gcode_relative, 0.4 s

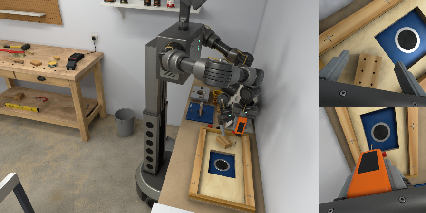R 495 -296 308, 0 4 -100, -99 -17 0, 42. L 447 -154 138, 39 -31 -87, -62 -78 0, 86. Base. Camera 482 -1335 1064, -32 76 -56, 91 41 2

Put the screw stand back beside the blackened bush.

T1 G91 G1 X0.0 Y0.0 Z0.0 A0.0 B0.0 C0.0 S31.7
T2 G91 G1 X0.2 Y-1.3 Z-1.1
